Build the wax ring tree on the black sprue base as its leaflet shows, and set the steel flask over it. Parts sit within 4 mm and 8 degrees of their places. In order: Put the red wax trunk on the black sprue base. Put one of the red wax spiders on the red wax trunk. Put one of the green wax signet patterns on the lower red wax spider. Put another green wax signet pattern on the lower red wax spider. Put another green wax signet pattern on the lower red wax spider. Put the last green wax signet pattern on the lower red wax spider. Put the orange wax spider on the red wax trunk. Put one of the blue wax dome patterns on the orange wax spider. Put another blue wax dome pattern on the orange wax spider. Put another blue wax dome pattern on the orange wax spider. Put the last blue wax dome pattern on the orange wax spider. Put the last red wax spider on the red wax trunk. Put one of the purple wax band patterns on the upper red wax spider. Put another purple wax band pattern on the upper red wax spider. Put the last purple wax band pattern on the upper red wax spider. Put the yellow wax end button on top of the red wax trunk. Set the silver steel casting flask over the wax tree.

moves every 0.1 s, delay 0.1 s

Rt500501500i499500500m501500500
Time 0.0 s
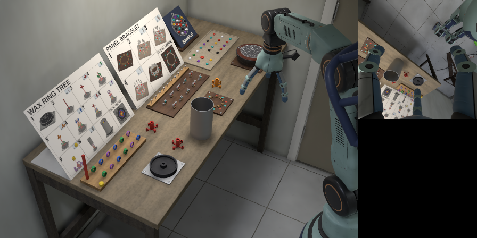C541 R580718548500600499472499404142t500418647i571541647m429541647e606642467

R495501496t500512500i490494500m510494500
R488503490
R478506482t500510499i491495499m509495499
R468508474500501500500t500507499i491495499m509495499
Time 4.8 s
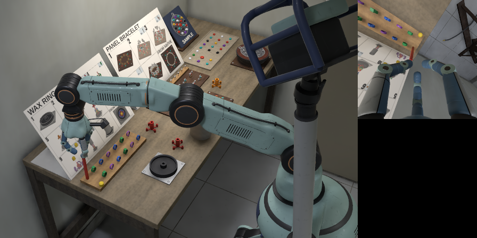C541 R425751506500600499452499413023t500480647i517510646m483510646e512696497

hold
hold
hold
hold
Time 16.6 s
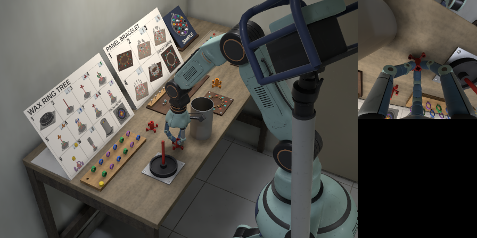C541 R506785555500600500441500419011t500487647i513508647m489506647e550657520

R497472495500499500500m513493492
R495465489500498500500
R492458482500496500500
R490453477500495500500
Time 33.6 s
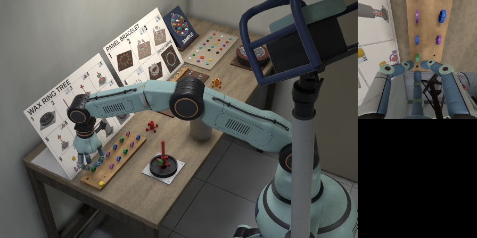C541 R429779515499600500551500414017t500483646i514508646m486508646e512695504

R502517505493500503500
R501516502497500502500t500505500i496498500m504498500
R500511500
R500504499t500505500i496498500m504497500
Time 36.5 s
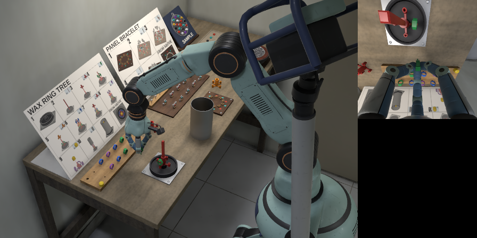C541 R473772529498600498413498451003t500491647i509505646m492505647e542659509

R527511498501525498500
R517511494500515499500
R508508495
hold
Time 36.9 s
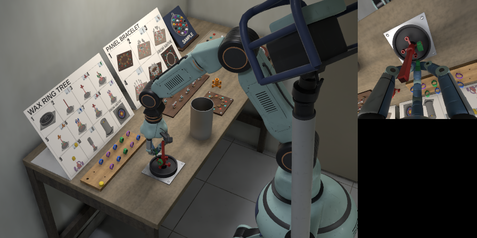C541 R485775530500600499401500487003t500491647i509505646m492505647e547655508

R500500500
R500500500500500500500
hold
R501501502502500502500
R502501503504499504500
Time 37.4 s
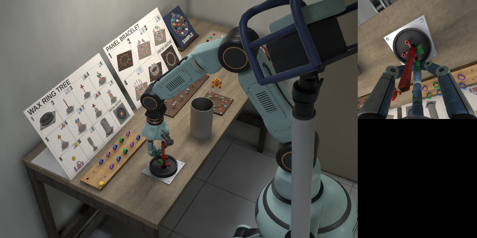C541 R487777529500600499400500490003t500491647i509505646m492505647e547655508

R502502502503498504500
R501504501
R500506501501500501500
R500506500
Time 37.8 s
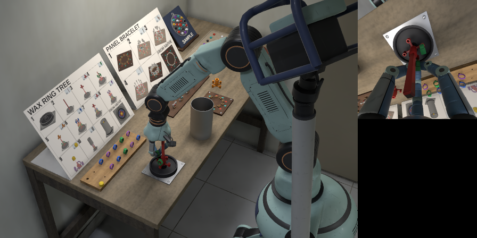C541 R487778530496600503401496488003t500491647i509505646m492505646e548654508

R500503499500500500500
hold
Ri498500500
hold
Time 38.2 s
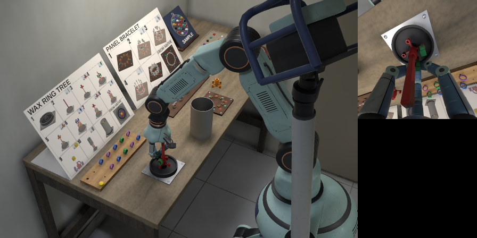C541 R487779530495600503401496489003t500491647i509505646m492505647e547655508

hold
R500496500
R500493500499500499500
R499493498498502497500
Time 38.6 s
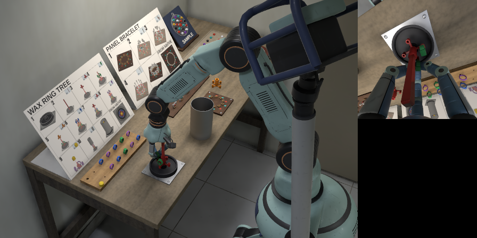C541 R487778530495600503401496489003t500491647i508505647m491505647e548655508

R498496497496503495500i499499499
R498498498
hold
hold
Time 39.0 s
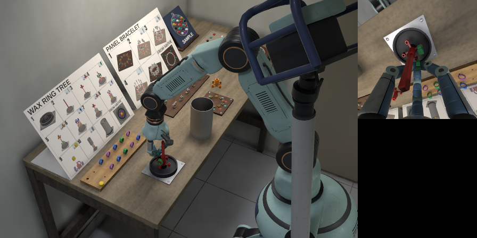C541 R487776529500600499400500491003t500491647i508505647m491505647e547655508

hold
R501501501502499503500
R502502502504498505500
R502502501503497505500
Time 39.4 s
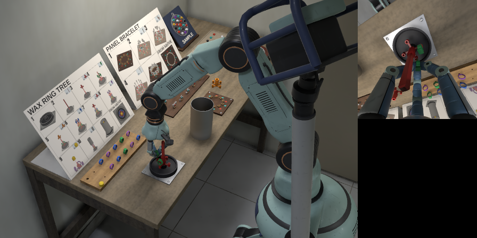C541 R487777529499600500400499491003t500491647i508505647m491505647e547655508

R501504500502498504500
R501505501
R500505501
R500504500
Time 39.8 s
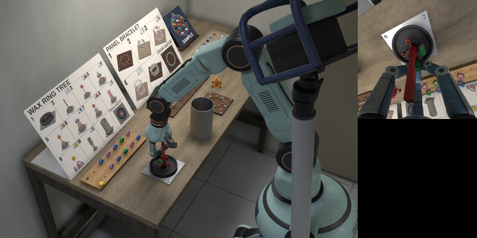C541 R487778529493600504401494488003t500491647i508505647m491505647e549654507

hold
hold
hold
hold
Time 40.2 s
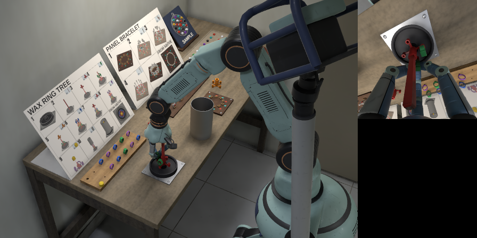C541 R487779530493600504401494488003t500491647i508505647m491505647e548654508

hold
R500502500
R500503500
R500502501i499500500m501500500
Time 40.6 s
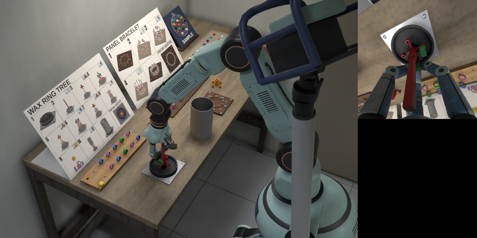C541 R487780530493600504401494488003t500491647i508505647m491505647e548654508

Rt500499500i501501500m499501500
R499500501t500496500i503502500m497502500
Rt500494500i505503500m495503500
R499500501500499499500t500494500
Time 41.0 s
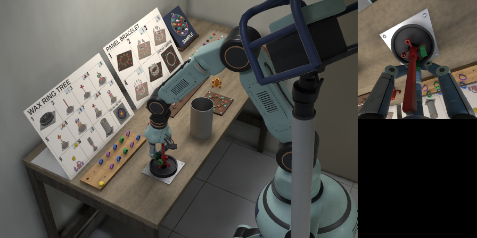C541 R487780530493600504401494488007t500489647i510506646m490506647e548655508

R499500502499498498500
R497500504497497496500
R496500505495496494500
R497500505493494493500
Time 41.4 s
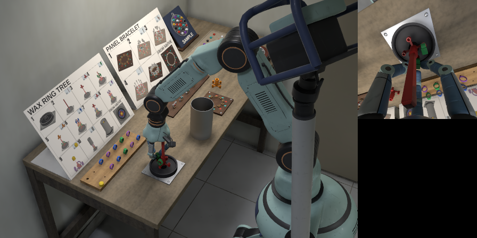C541 R486780531496600502401497485016t500484647i513508647m486508647e546656509

R499501505492494491500t500501500i500499500m501499500
R500501505490497490500i498499499m502499499
R500501505489501490500t500504500i496498500m504498500
R502501505492502493500t500501499i498499499m502499499
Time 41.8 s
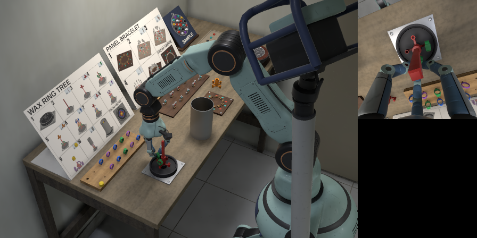C541 R486780533511599487403508479014t500485647i513507646m487507646e541661513

R503501505t500503500i498499500m502499500
R503500504499498499500t500501500
R501500503500493500500t500502501
R495500498503486503500t500500499i499499500m501499500
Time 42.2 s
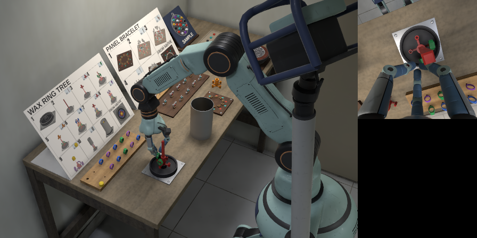C541 R487780534516597482403512477008t500488646i510506646m489506646e538665517

R490499493505481505500t500501500
R491499489505483506500
R495499489504487506500
R499499493503493504500
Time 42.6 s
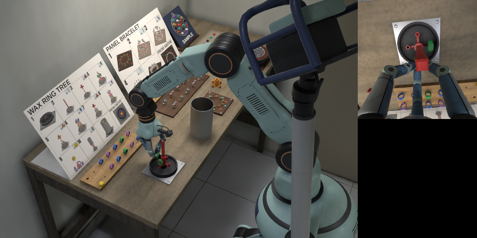C541 R484780532512599492411507455006t500489646i510506646m490506646e538663513

R502500496
R503501498
R503500499
hold
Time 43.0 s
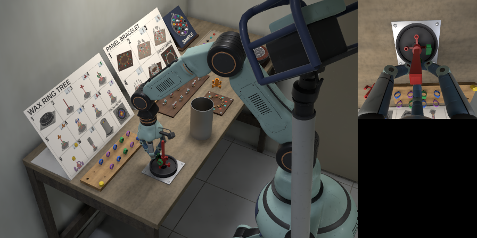C541 R484780530510599494413506451006t500489647i510506646m490505646e540661511

hold
R500500500
hold
R499499500
R495495502
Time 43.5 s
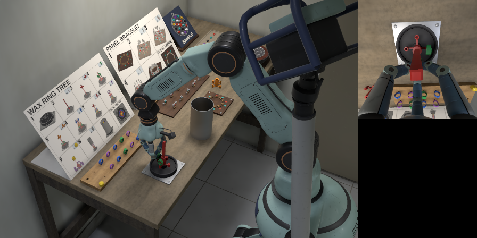C541 R485780530510599494413506452006t500489647i509505646m490505646e540661511

R491491505500501500500t500495500i505503500m495503500
R488489507501508500500
R485489507502517500500t500496500
R483493507503528500500
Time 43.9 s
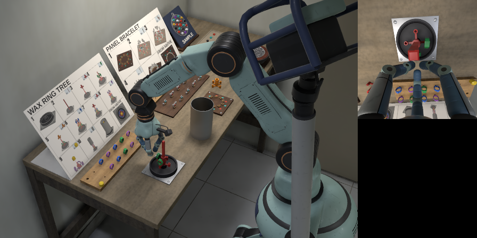C541 R482777531510599494412506453011t500486647i512507646m488507646e540662512

R481498507504538500500
R480500507505542501500
R479500507505543502500
R480500507504544502500
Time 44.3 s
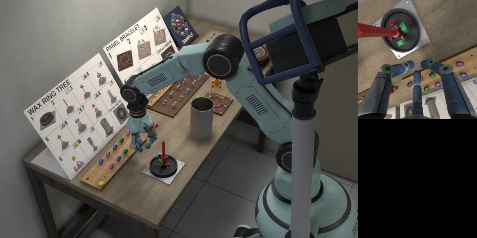C541 R473775535507600496400507506017t500484647i514508646m485508646e537664512

R480501508503544503500
R477505508503542503500
R476508509502538503500
R479509507501530502500
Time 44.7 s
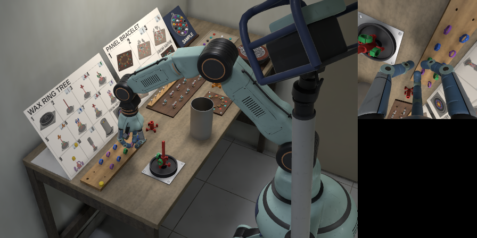C541 R465775538503600498419503559017t500484647i514508646m485508646e532669514

R485507506501520502500
R492504503501510501500
hold
hold
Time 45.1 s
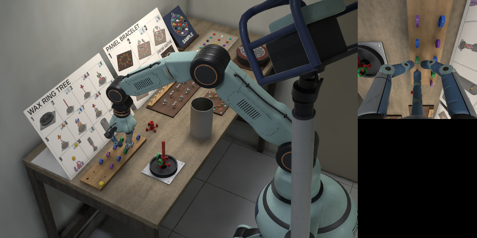C541 R457779541500600500449500586017t500484647i514508646m485508646e528674515

hold
R501508499504499498500
R501516499508498496500
R501519499506498497500
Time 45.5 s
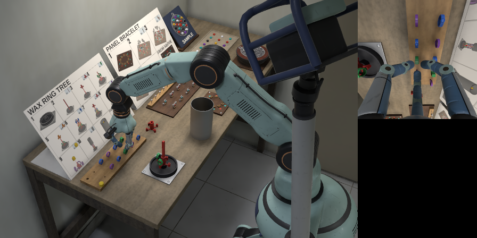C541 R457780541501600502449499586017t500484647i514508646m485508646e528675515

R501516500503499499500t500505500i496498500m504498500
R501510501
Rt500505500i496498500m504498500
R501500501t500505500i496498500m504498500
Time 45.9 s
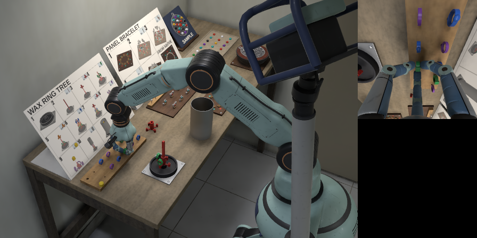C541 R458786541504600508447495585011t500487647i512507646m488507647e525678514

Rt500505500i496498500m504498500
R501500502t500505500i496497500m504497500
Rt500501500i500499500m501499500
R501500501t500501499i499499499m502499499
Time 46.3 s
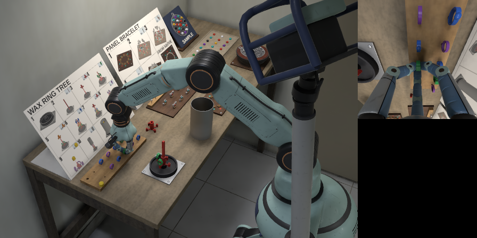C541 R458786542504600508447495585003t500492647i509505647m491505647e525678514

R501500501
R500500501
Rm501499499
hold
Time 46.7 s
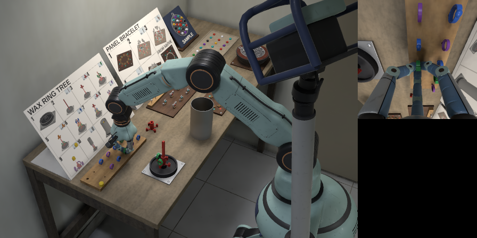C541 R458786542504600508447495585003t500492647i509505647m492505647e525678514

hold
R500495500
R500489500
R501482500
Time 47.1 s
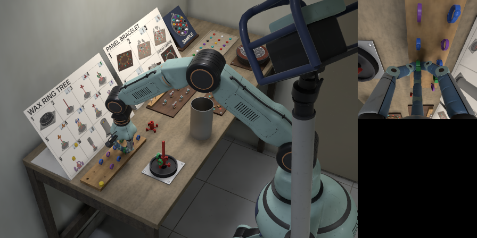C541 R458785542504600508447495585003t500492647i509505647m491505647e525677514

R503479501500501500500
R514481503499504500500
R527486505499507501500
R539490508498510502500
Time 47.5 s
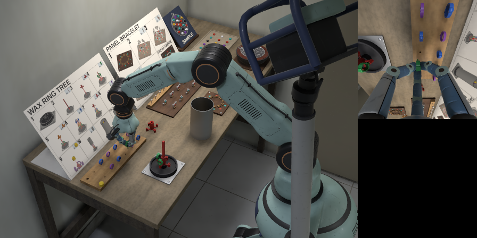C541 R462777543504600508450495587003t500492647i509505647m491505647e529672514

R547492510498512502500
R552493510498514502500
R552493507497514501500
R548493494497514501500
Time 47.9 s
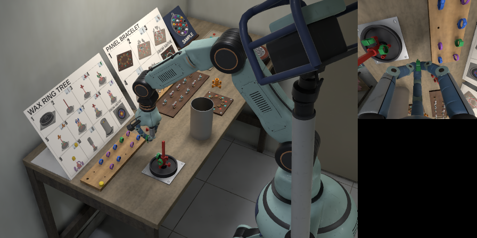C541 R480774546501600505465496594003t500492647i509505647m491505647e542660514

R542495481497514501500
R528500472498512501500
R515506471498509500500
R502510476498506500500
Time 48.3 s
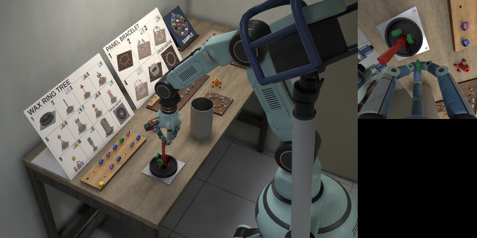C541 R498773538499600501486499599003t500492647i509505647m491505647e554651510

R496511484
R496507492499501500500
R498502497
hold
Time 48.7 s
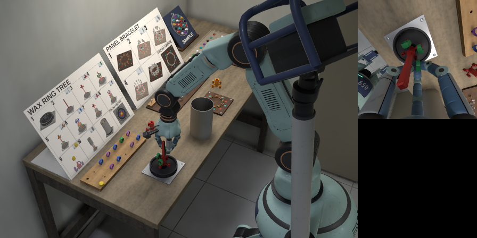C541 R497776532499600500490500600003t500492647i509505647m491505647e553651508

hold
R502502499503501499500
R503503497506502498500
R502503497505502499500
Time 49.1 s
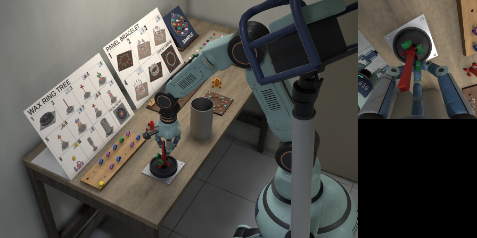C541 R498777532500600501491499600003t500492647i509505647m491505647e553651508

R501504498503501499500
R501505499
R500506500501500500500
hold
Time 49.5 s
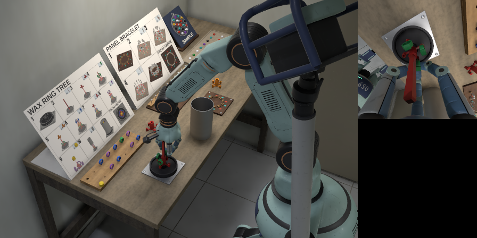C541 R498779531501600506492494600003t500492647i509505647m491505647e552652507

hold
hold
hold
hold
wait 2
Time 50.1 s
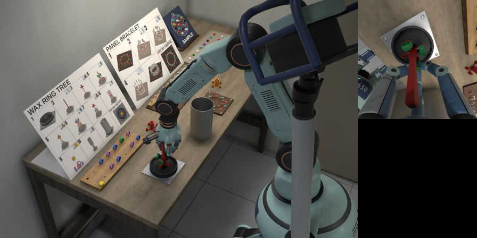C541 R498779531501600507492493599003t500492647i509505647m491505647e552652507

R500502500
R500503500
R501502501t500501500i499500500m501500500
Rt500499500i501501500m499501500
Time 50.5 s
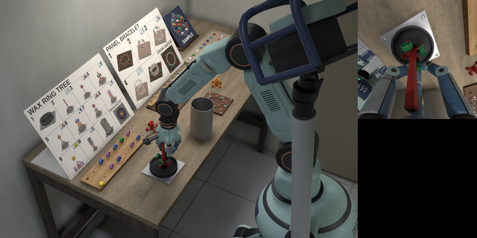C541 R498780531501600507492493599003t500492647i509505647m491505647e551652507

R501500501t500496500i503502500m497502500
Rt500494500i505503500m495502500
R501500501499499500500t500493500i504502500
R502500501498498501500
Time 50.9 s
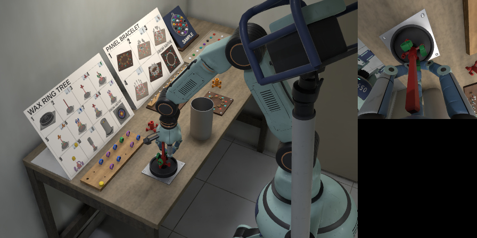C541 R499780531501600507492493599011t500487647i512507647m488507647e551652507

R504500503497496503500
R505500503495494504500
R505500503492491505500
R504500503491490506500t500501499i499499499m502499499
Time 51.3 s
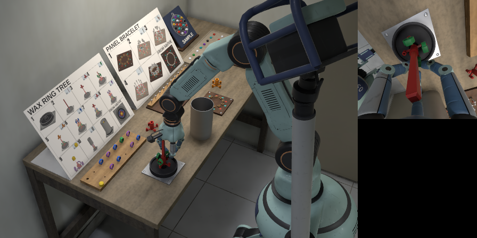C541 R500780532497600502487498599016t500484647i514508647m486508647e553652508

R505500502490495509500t500502499i498499499m503499499
R506501500490501510500t500504500i497498500m504498500
R505500499493502508500t500501500i499500500m501499499
R504500498497500504500i499500500m501499499
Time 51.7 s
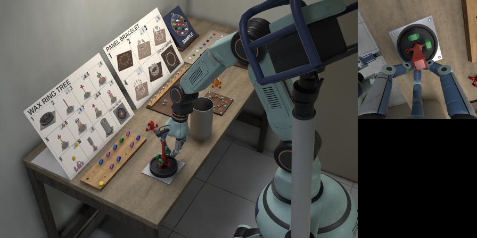C541 R502780532484598486480511597010t500487646i512507646m489506647e556651511

R504500497499497501500t500501500i499499500m502499500
R503500498500493500500t500501500m501499500
R498500505503487497500
R493500510505481495500m500501500
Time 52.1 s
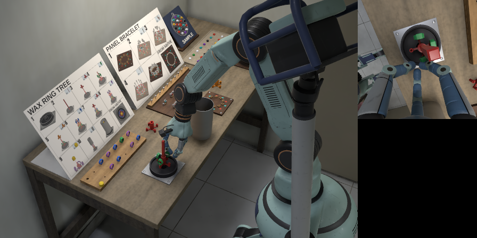C541 R503780532483597484472511595008t500487646i511506646m490505646e558650512

R489500509506482495500i499500500m501500500
R489500506506487496500
R493499501504493498500
R496499497t500501500
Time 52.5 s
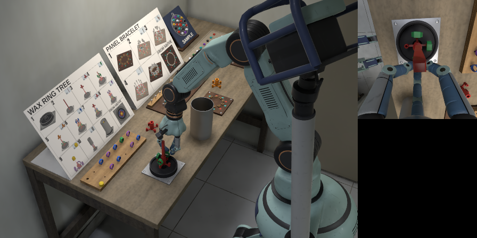C541 R499780535493599489452506587007t500487646i510506646m491505646e553653513

R498500496
R498500497t500499500m499500500
Rt500501500
hold
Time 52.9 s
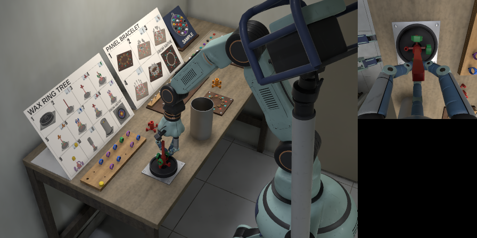C541 R498780534493599490451506587007t500487646i510506646m491505646e553653512

Rt500501500i499499500m501500500
hold
R501500501
R503495505i501500500m499500500
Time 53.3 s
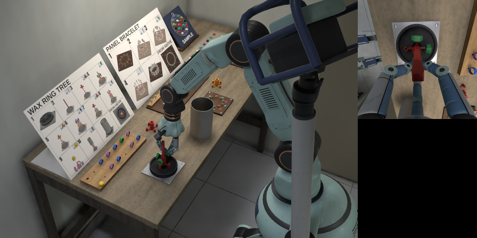C541 R498780534493599490451506587005t500489646i509505646m491505646e553653512

R504490510t500495500i505503500m494503500
R499487515501500499500
R490486520
R477489526502499499500m498501501
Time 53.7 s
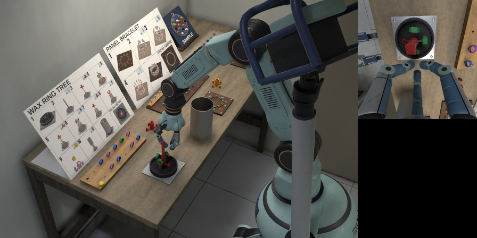C541 R498775539494599490451505587015t500484646i513507646m487508646e554652512

R467492531503499498500
R459494533503499498500
R454497531503499498500
R451503521503499499500
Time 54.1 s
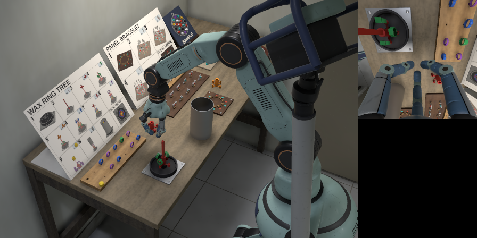C541 R483772552497600493450504587017t500484646i514508646m485508647e547658518

R448509511504500499500
R447513503504500499500
R451514500503499499500
R463512500502499500500
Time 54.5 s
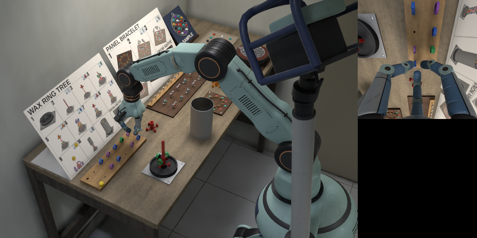C541 R461776557500600498450502586017t500484646i514508646m485508647e532673522

R475508499502500500500
R487504499
hold
hold
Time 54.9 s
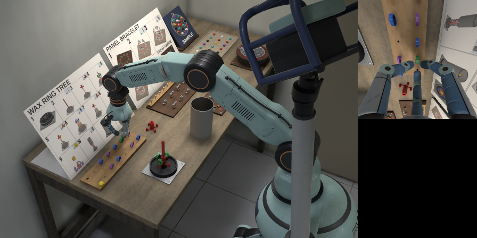C541 R452779557501600500449500586017t500484646i514508646m485508647e524683523

hold
R500507499504499499500
R500515498507499496500
R500518498506500496500
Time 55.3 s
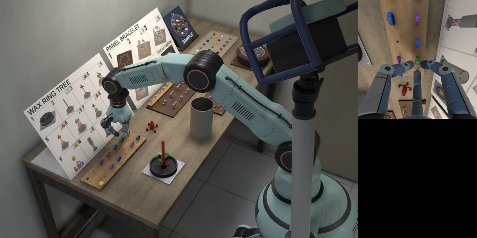C541 R452781556502600504448498586017t500484646i514508646m485508647e524683522

R500517499t500504500i496498500m505497500
R500510501501500500500
R501503502t500504500i496498500m505497499
Rt500504500i496497500m505497499
